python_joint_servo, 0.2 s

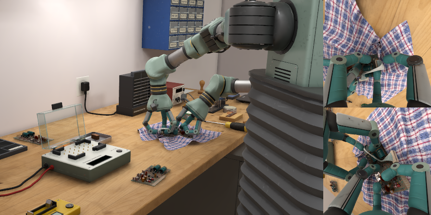R joints 56 -16 -49 29 -128 70 -88, 565 217 777, -1 68 -73, 2 -73 -68, 9, tips 0 0 147, 16 9 109, -16 10 108. L joints 86 -14 124 62 55 76 26, 573 272 771, -8 -9 -99, -4 100 -9, 31, tips 0 23 133, 20 -12 133, -20 -12 133. Torso joints 366. Camera -817 650 1215, 94 -25 -23, -25 -97 4
right.servo_j([0.984, -0.279, -0.854, 0.510, -2.226, 1.226, -1.535])
right.gripper.move(0.009)
right.move_thumb(0.000, 0.000, 0.147)
right.move_index(0.016, 0.009, 0.109)
right.move_middle(-0.016, 0.010, 0.108)
left.servo_j([1.505, -0.252, 2.168, 1.077, 0.952, 1.329, 0.461])
left.gripper.move(0.031)
left.move_thumb(0.000, 0.023, 0.133)
left.move_index(0.020, -0.012, 0.133)
left.move_middle(-0.020, -0.012, 0.133)
torso.move(0.366)

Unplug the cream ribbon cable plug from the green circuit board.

right.servo_j([0.984, -0.295, -0.851, 0.455, -2.224, 1.213, -1.559])
right.gripper.move(0.014)
right.move_thumb(0.000, 0.008, 0.143)
right.move_index(0.017, 0.009, 0.109)
right.move_middle(-0.016, 0.010, 0.109)
left.servo_j([1.502, -0.248, 2.168, 1.070, 0.949, 1.331, 0.464])
left.gripper.move(0.025)
left.move_thumb(0.000, 0.019, 0.133)
left.move_index(0.016, -0.009, 0.133)
left.move_middle(-0.019, -0.011, 0.132)
